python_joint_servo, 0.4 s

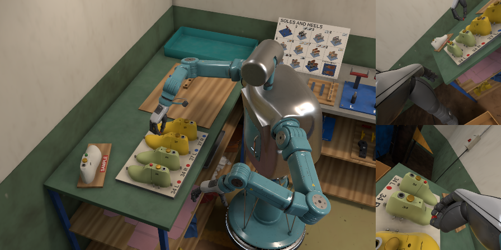R joints 90 38 -69 105 64 -75 34, 563 -110 972, 0 0 -100, 87 50 0, 5, tips 16 36 124, 24 56 125, 7 56 125. L joints 33 80 -3 122 89 -74 4, 449 350 997, 0 0 -100, -87 50 0, 96, tips 15 12 123, 21 -106 124, 4 -106 125. Torso joints 234. Base. Camera 718 1247 2246, -15 -72 -67, -97 23 -3
right.servo_j([1.566, 0.664, -1.197, 1.837, 1.118, -1.316, 0.602])
right.gripper.move(0.005)
right.move_thumb(0.016, 0.036, 0.124)
right.move_index(0.024, 0.056, 0.125)
right.move_middle(0.007, 0.056, 0.125)
left.servo_j([0.571, 1.388, -0.051, 2.122, 1.553, -1.298, 0.071])
left.gripper.move(0.096)
left.move_thumb(0.015, 0.012, 0.123)
left.move_index(0.021, -0.106, 0.124)
left.move_middle(0.004, -0.106, 0.125)
torso.move(0.234)
base.move(0.000, 0.000, 0.000)

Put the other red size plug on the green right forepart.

right.servo_j([1.582, 0.489, -1.254, 1.718, 1.078, -1.280, 0.615])
right.gripper.move(0.000)
right.move_thumb(0.017, 0.044, 0.122)
right.move_index(0.023, 0.052, 0.124)
right.move_middle(0.006, 0.052, 0.123)
left.servo_j([0.574, 1.387, -0.052, 2.123, 1.553, -1.299, 0.073])
